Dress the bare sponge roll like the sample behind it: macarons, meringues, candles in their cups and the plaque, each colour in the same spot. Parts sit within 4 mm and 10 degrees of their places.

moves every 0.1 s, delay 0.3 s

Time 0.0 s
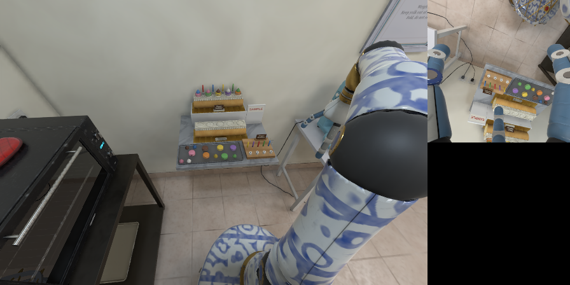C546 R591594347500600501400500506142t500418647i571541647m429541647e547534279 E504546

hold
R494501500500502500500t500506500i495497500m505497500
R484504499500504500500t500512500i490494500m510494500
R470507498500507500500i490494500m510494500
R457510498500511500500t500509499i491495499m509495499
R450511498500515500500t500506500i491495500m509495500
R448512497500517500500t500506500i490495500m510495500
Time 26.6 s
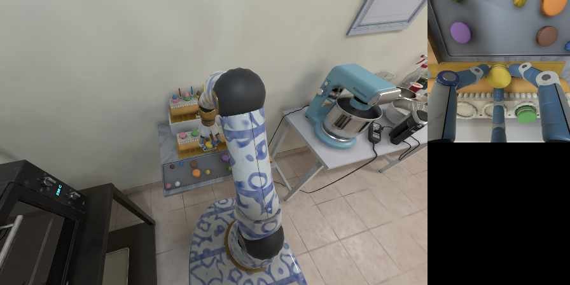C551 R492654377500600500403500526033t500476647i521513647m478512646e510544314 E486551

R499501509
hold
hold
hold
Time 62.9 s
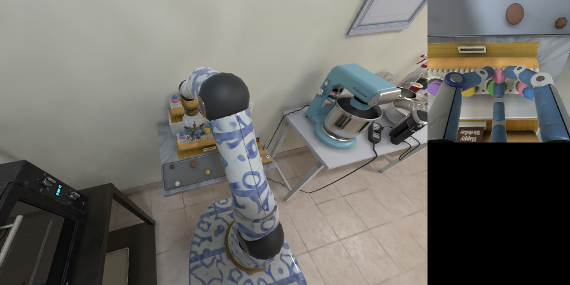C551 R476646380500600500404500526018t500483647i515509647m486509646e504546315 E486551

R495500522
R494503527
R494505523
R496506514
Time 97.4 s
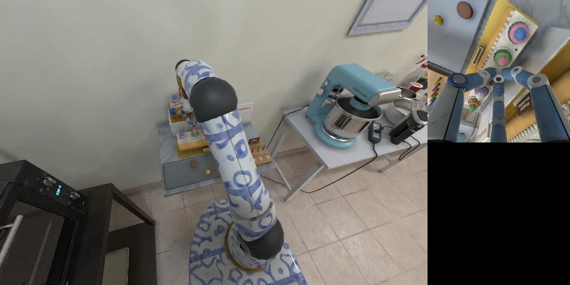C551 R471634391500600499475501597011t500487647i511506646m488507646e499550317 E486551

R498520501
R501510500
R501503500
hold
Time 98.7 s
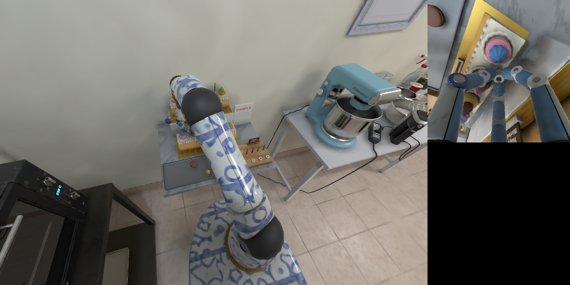C551 R464650395500600500475500597011t500487646i512506646m488507646e492560324 E486551

R500504500
hold
hold
Rt500505498i494497497m505496497
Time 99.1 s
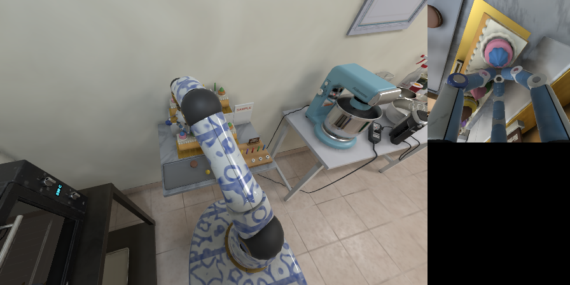C551 R464653395500600500475500597011t500487646i512506646m488507646e492561325 E486551

Rt500502499i497499499m502498499
Rt500499500i501500500m500501500
Rt500499500i501500500m499501500
Rt500498500i502501500m499501500
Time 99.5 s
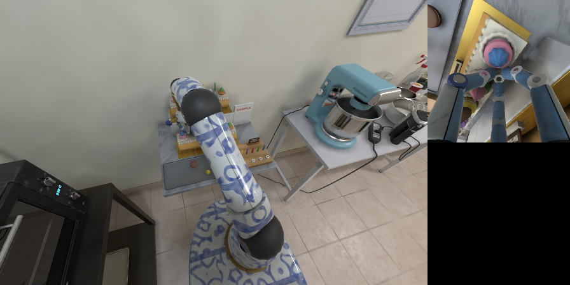C551 R464653395500600500475500597011t500487646i511507646m488507646e492561325 E486551

Rt500498500i502501500m498501500
Rt500498500
Rt500498500i502501500
hold
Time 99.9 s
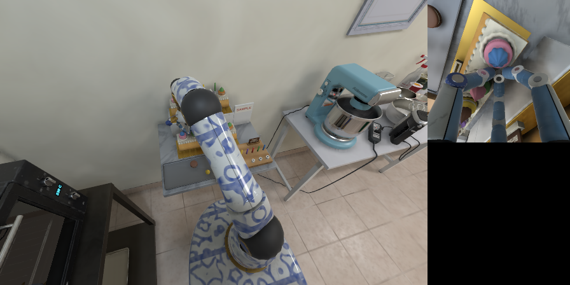C551 R464653395500600500475500597015t500485647i513507647m486508647e492561325 E486551

Ri501501500
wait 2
R500490500t500496500i503502500m497501500
R501478499
R505465498t500497500
R511458496e507483486
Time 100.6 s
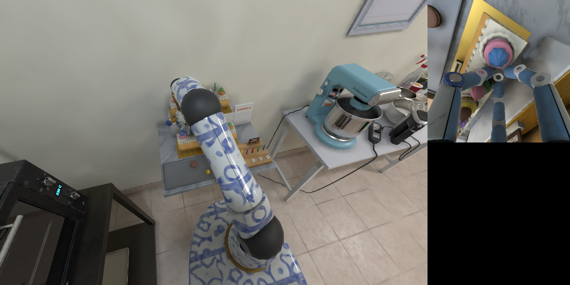C551 R464653395500600500475500597019t500483647i515509647m485509647e492561325 E486551

R524464490
R536477484
R546492482
R549504481
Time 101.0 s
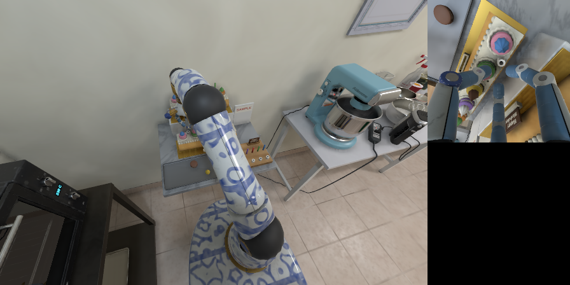C551 R466640394500600500475500597025t500479647i518510647m482510647e494556321 E486551

R549512480
R548516480
R547519481
R547521481
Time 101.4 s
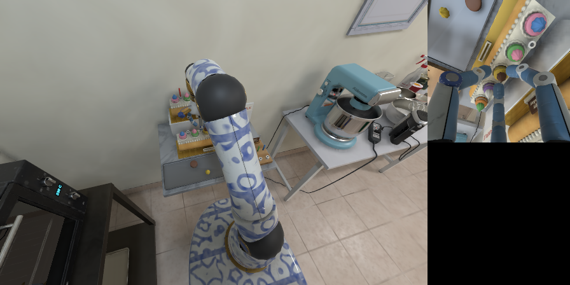C551 R487636386499600500475499597026t500479647i518510647m482510647e506544311 E486551

R546521481
R546522481
R546522481
R546522481
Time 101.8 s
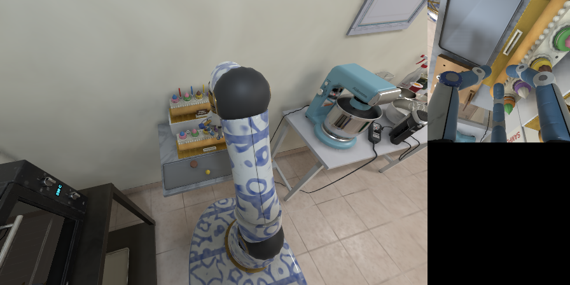C551 R508645377499600500475500597026t500479647i518510647m482510647e513540308 E486551

R546520481
R546519481
R543516483
R538513485
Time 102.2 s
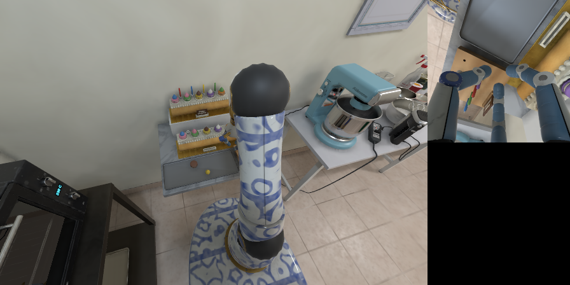C551 R525653370499600500475500597026t500479647i518510647m482510647e518539308 E486551

R528508488
R517504492
R508501496
hold
